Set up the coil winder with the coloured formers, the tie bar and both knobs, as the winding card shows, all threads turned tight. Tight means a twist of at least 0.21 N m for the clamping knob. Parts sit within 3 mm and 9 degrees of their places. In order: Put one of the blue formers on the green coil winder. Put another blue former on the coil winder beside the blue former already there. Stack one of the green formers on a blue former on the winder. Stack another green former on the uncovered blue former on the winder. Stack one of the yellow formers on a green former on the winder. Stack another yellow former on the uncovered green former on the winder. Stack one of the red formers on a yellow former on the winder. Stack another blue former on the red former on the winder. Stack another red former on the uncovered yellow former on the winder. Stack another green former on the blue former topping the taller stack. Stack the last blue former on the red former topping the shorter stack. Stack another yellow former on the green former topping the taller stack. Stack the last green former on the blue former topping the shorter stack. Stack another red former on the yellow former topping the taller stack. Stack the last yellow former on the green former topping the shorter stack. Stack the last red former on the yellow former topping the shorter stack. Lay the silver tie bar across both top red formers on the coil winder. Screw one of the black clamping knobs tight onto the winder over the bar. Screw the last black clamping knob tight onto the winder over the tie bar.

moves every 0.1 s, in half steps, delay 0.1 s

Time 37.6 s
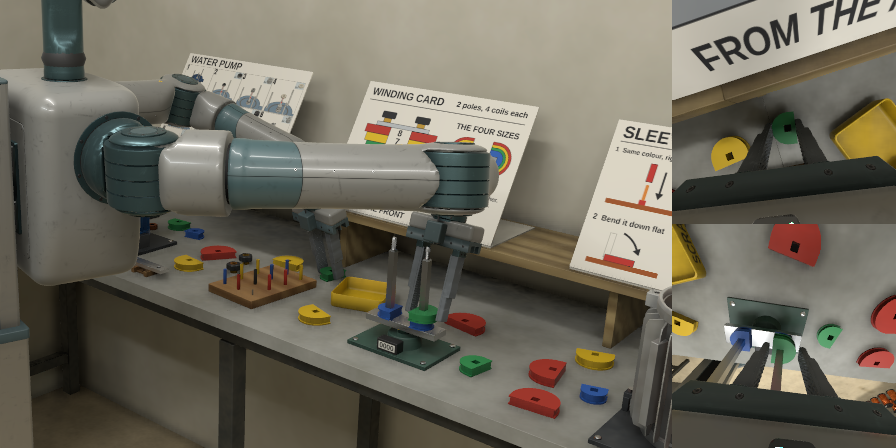C517 R548658636482596477578500438053e544578568 L506675732521596520567500426040e418587755

R497458501 L497452501
R497432501 L498416499
R498412499500500500500 L498386499
R498396496 L498360499
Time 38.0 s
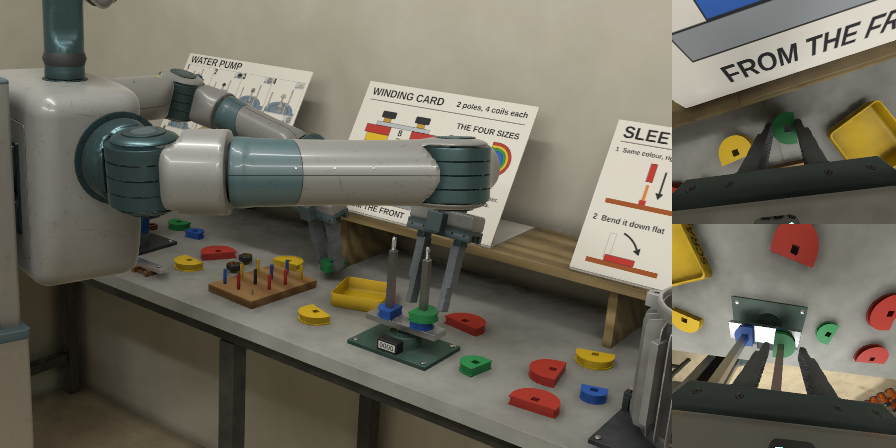C517 R548652636482596478578500438053e544576568 L506668732521596520567500426040e418584755

R496384495e497444498 L499346494e491416499
R494378487501500498500e493440489 L504346479e504414493
R490378475504498498500e492440471 L510356457500498500500e522418480
R483394447509496494500e491450435 L522386419500496500500e552436462
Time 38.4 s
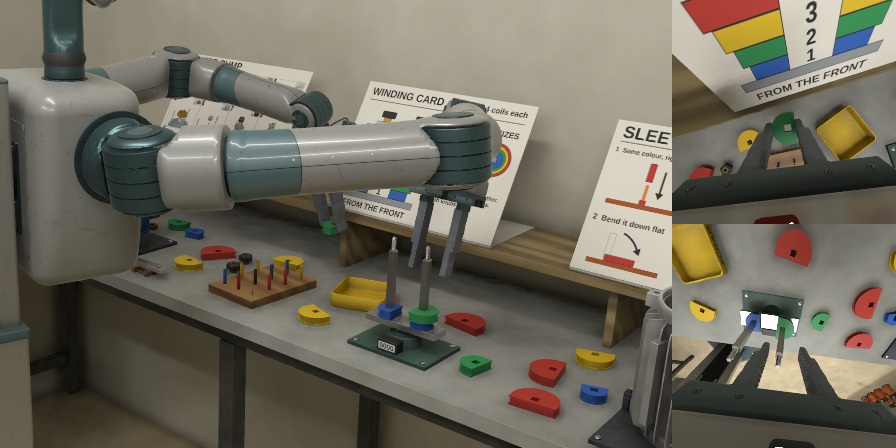C517 R548635635483596478578500438053e543567567 L507645731522596520567500426040e416572756

R474414420512494491500 L534418385500492500500e577450444
R468436396515494488500 L541444361500492500500e595466430
R465454382517494487527 L545458347500490500500e603470418
R464464379517494487500 L546462345500490500500e603472409
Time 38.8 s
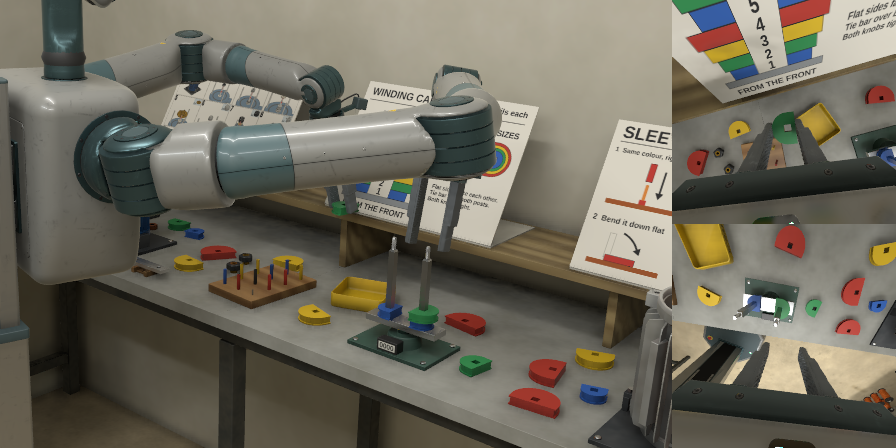C517 R544622623488598484580500440053e542560553 L512632714521596520570500428040e425562749

R464470384519492488500 L545464344500490500500
R465474396516494489500 L544466346500490500500
R468478407515494491500 L544466346501490498500
R473480422512494491500 L545466347499490497500
